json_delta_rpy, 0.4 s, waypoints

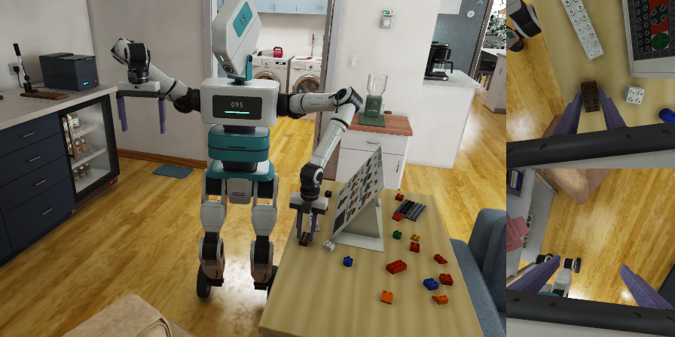R 407 -303 393, 0 0 -100, 0 -100 0, 128. L 462 299 24, 0 0 -100, 27 96 0, 38. Base. Camera 1617 174 812, -91 -6 -41, -8 100 3

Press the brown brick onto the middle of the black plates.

{"left": {"position": {"x": -0.6, "y": 0.8, "z": 17.0}, "grip": 0.00}}
